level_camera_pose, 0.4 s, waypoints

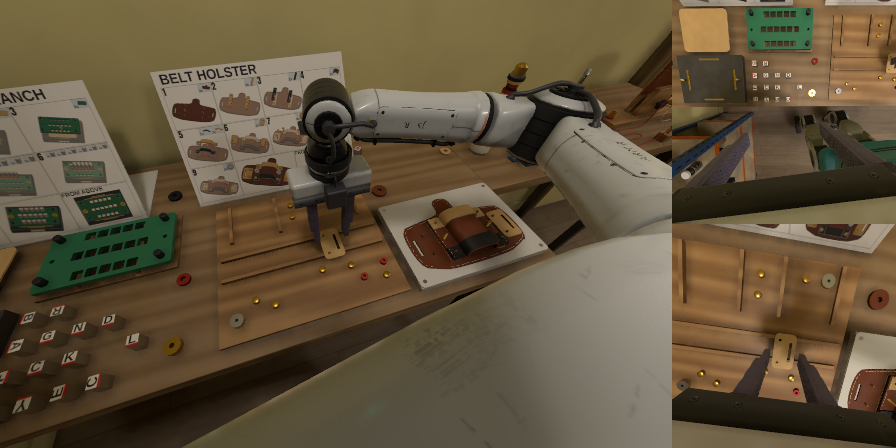R -11 419 307, 0 100 0, 95 0 30, 51. L -378 158 0, 0 100 0, 90 0 43, 128. Base. Head -25 52. Camera 472, 0 79 62, 100 0 0
R497605327500600500595500530051 L405540250500600500590500543128 B500500500 E500500

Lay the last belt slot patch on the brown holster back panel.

L405539250 E501500
